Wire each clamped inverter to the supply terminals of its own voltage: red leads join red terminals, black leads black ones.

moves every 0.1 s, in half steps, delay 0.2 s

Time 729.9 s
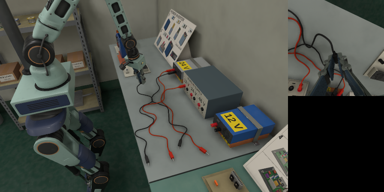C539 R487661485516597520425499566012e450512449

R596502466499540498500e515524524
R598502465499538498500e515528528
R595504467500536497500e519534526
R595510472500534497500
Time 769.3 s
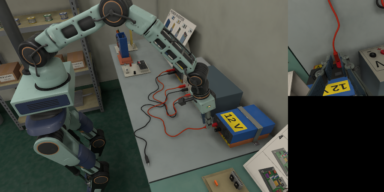C539 R558663400526596507475500597022e474540411

R445494475500534500500
R447500477501538502500
R448500475501538502500
R447500477500538500500
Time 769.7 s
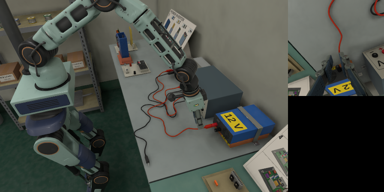C539 R547659395527596501494500600022e468530413

R447500477498538501500
R447500477500538503500
R447502477501538502500
R447502474500540500500
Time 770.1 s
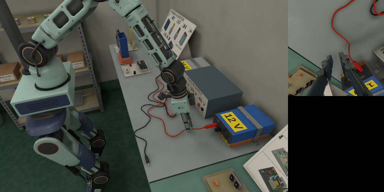C539 R535659390527596494523500597022e465524417

R448500475498540501500
R449500477500538503500
R448500475501538502500
R447500474500538500500
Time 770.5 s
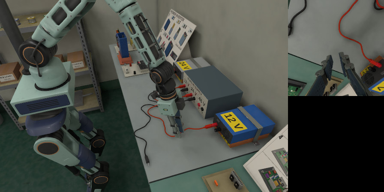C539 R524659384523596486551500586022e463521421

R448500475498538501500
R447500477498538501500
R447502477501538502500
R448504475501538502500
